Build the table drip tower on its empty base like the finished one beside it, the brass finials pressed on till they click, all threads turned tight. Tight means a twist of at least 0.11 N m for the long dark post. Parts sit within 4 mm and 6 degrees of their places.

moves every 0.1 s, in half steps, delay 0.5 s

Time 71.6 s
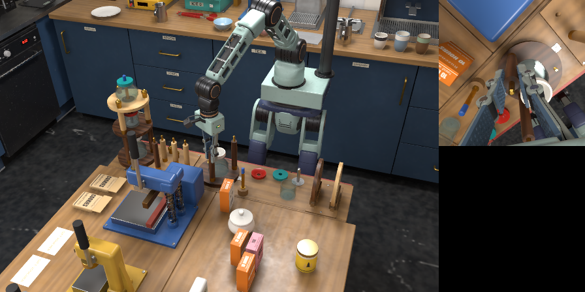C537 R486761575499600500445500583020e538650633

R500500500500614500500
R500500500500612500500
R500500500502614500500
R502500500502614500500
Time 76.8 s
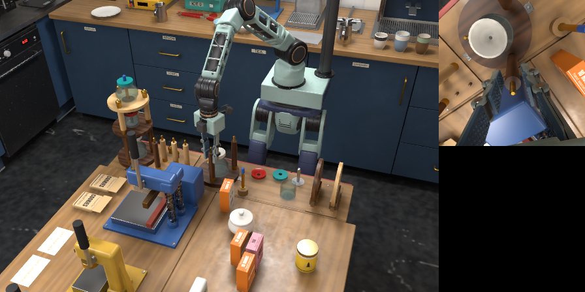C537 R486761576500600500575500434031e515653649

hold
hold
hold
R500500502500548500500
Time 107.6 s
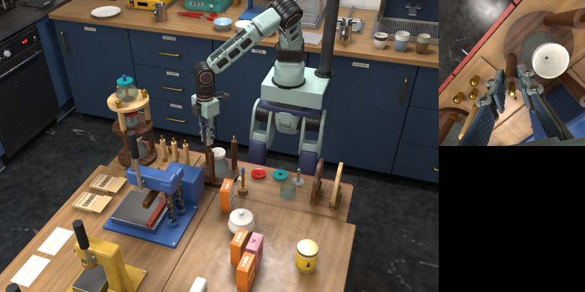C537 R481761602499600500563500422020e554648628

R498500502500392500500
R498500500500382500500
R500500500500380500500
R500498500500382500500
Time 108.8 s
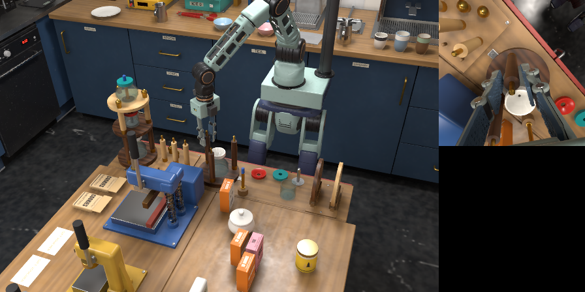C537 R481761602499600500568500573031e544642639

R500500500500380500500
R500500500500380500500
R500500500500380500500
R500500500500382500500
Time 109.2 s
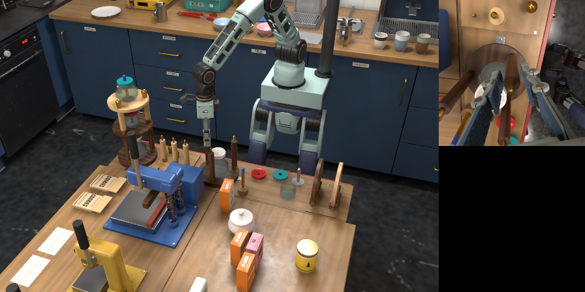C537 R481761602499600500486500599031e539640644

R500500500500382500500
R500500500500382500500
R500500500500380500500
R500500500500380500500
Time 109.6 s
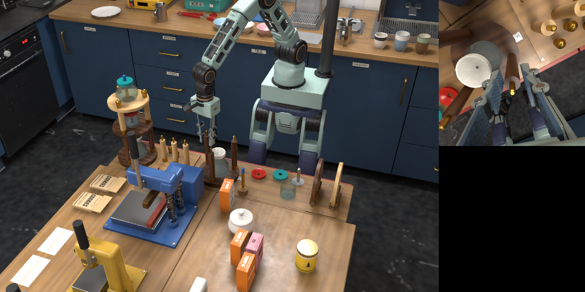C537 R481761602499600500414499550031e534639649

R500500502500380500500
R500500502500380500500
R500500500500382500500
R500500500500382500500
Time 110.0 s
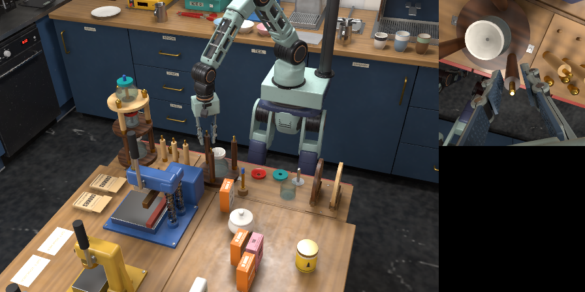C537 R481762603499600500406499465031e530639654

R500500500500384500500
R500500500500382500500
R500500500500408500481
R500500500500454500500
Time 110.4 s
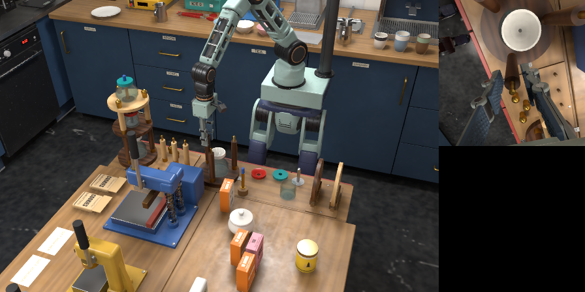C537 R481762603500600500481500402031e523640661

R500500500
hold
hold
R500500500500500500500
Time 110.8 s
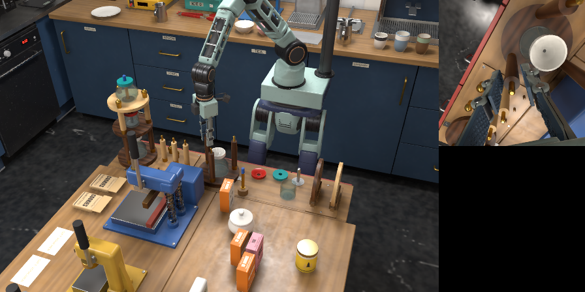C537 R481762603500600500553500415031e519642664

hold
hold
R500500500500550500500
R500502500500600500500
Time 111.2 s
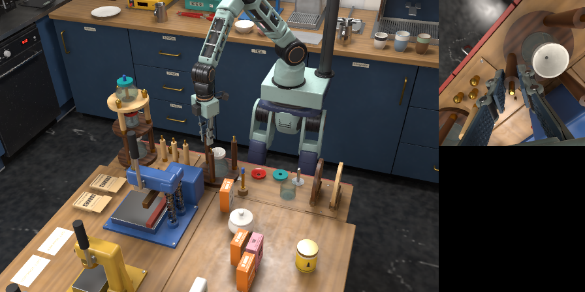C537 R481762603500600500562500422020e518642665

R500502500500618500500
R500500500500618500500
R500500500500620500500
R500500500500620500500
R500500500500618500500
R500500500500620500500
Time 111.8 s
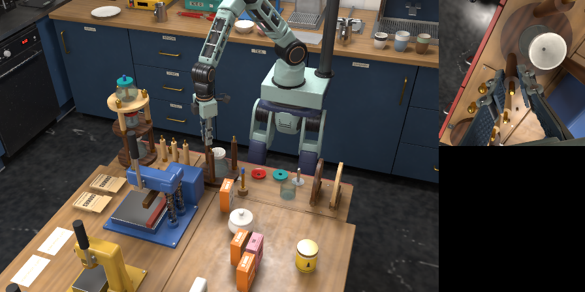C537 R481762603500600500530500405020e520641663

R500500500500618500500
R500500500500618500500
R500500500502620500500
R500500500502620500500
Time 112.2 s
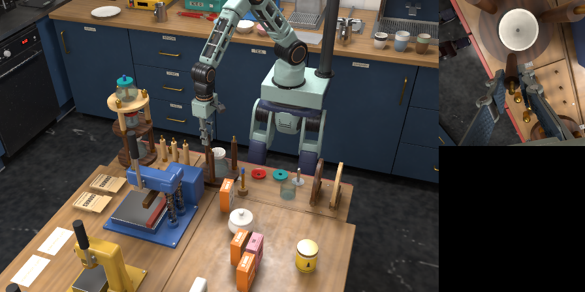C537 R481762603500600500445500417020e526640658

R500500500500620500500
R500500500500620500500
R500500500500618500500
R500500500500620500500
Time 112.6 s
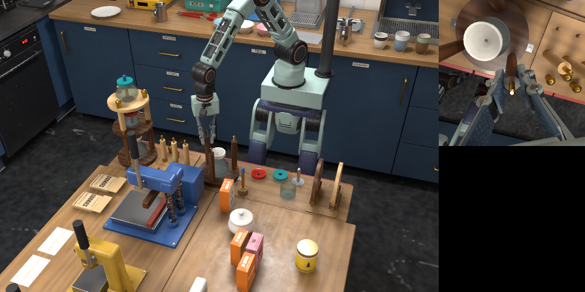C537 R481761603500600499400500503020e532639652

R500500500500618500500
R500500500500620498500
R500500500500620500500
R500500498500618500500
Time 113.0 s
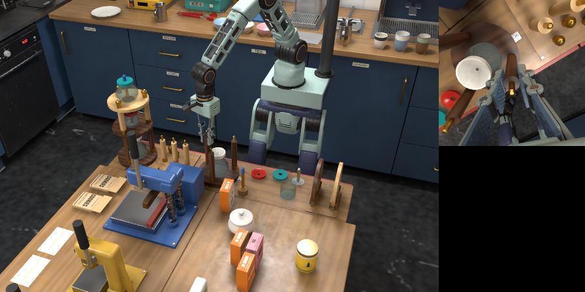C537 R481761603499600500431500572020e535639648

R500500498500618500500
R500500498500620500500
R502500498500618500500
R502500498500620500500
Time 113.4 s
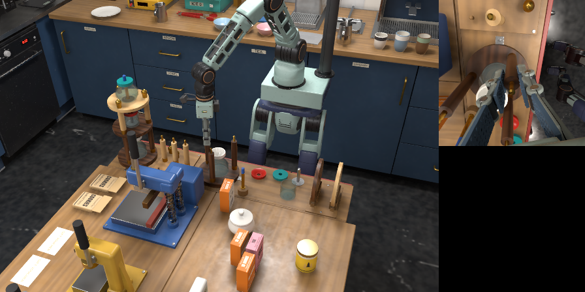C537 R481761603500600500514500599020e540640643

R500500498500618500500
R500500498500620500500
R500500498500618500500
R500500498500610498500
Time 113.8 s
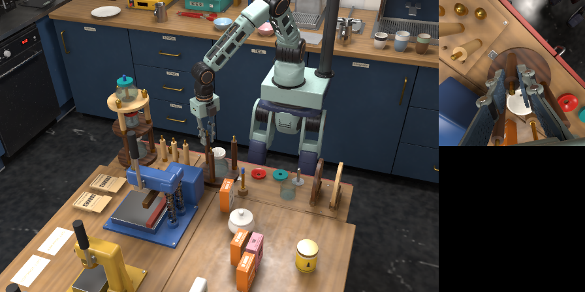C537 R481761602500600499586500551020e545642638

R500500498500570498500
R500500500502526500500
R502500500
R502500500500502500500
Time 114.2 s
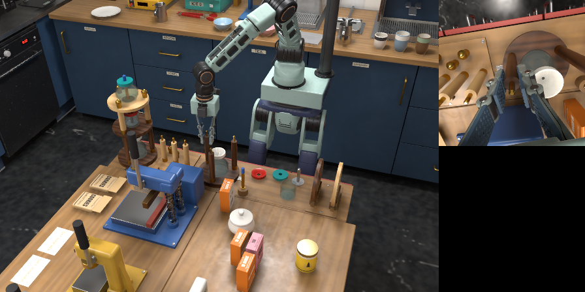C537 R481761602499600499594500465020e550645632

R502500500500502500512
hold
hold
hold
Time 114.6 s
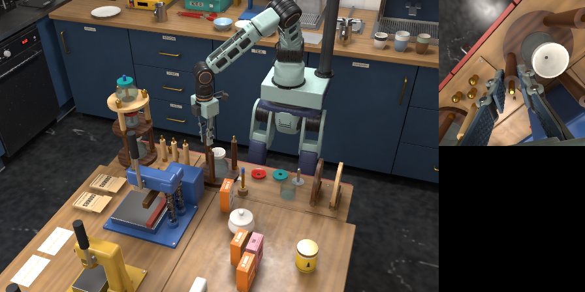C537 R481761602499600499563500423021e553648628

hold
hold
R500472500
R500442500
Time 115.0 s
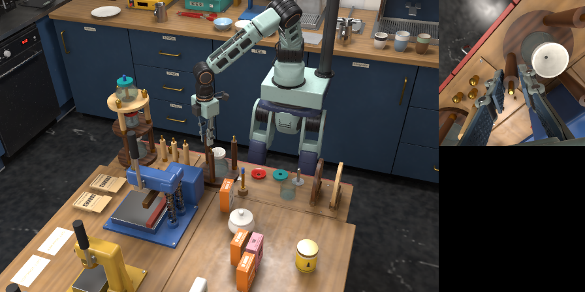C537 R481761602499600499563500422028e554648628

R500422502
R504418500500492500500
R523420488500460500500
R550428475500426498505
